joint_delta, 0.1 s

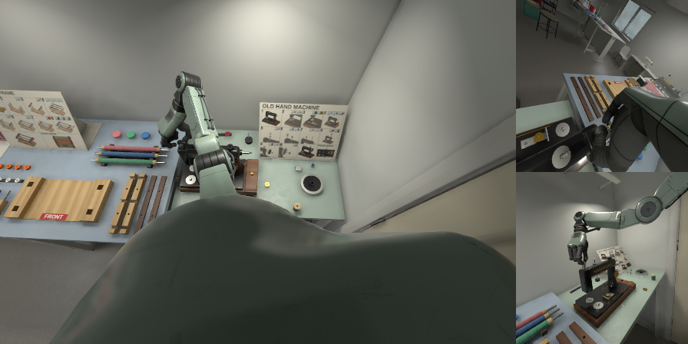R joints 2 44 56 37 -106 -94, 691 98 263, 1 0 -100, -20 98 0, 13, tips 23 34 129, 23 80 130, 8 52 89, -13 48 80. Torso joints 821. Base. Camera 90 -23 982, 43 -17 -89, -36 -93 0

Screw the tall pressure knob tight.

R489551402480473379499t500500500i500500500m500500500r500500500 B500500500
